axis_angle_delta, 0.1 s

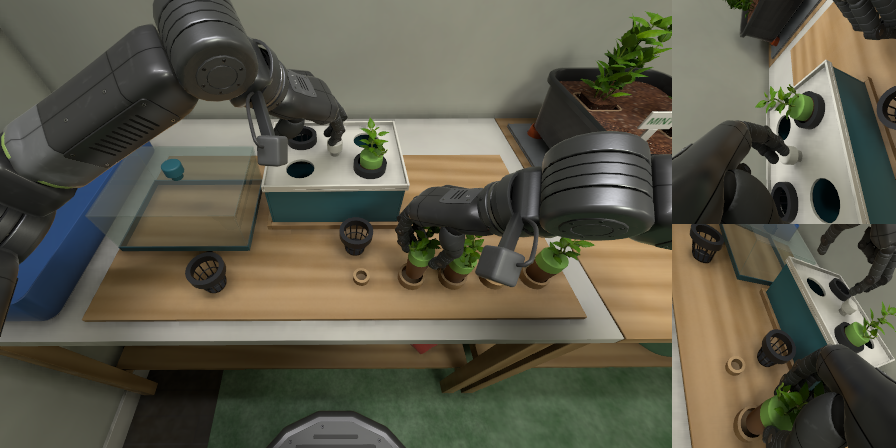R 401 -128 877, -1 0 -100, 71 70 0, 29, tips 15 24 124, 21 68 126, 4 68 126, -12 62 121, -27 64 110. L 555 46 957, 37 18 -91, -45 89 0, 74, tips 15 -2 125, 24 -91 125, 6 -91 126, -10 -40 65, -22 -40 57. Base. Head 0 41. Camera 169 -1 1244, 61 0 -79, 0 -100 0

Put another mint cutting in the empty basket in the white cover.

right position: 0.8 0.6 5.0; rotation: 0.10 -0.16 -0.98 0.2; gripper: 1.4; thumb: 0.0 1.0 -0.2; index: 0.0 -0.7 -0.1; middle: 0.0 -0.5 -0.1; ring: 0.0 0.0 0.0; little: 0.0 0.1 0.0
left position: -5.1 -0.9 -1.8; rotation: 0.05 0.34 -0.94 1.9; gripper: 7.4; thumb: 0.0 0.0 0.0; index: 0.0 0.0 0.0; middle: 0.0 0.0 0.0; ring: 0.0 0.0 0.1; little: 0.0 0.0 0.1
base: 0.0 0.0 0.0
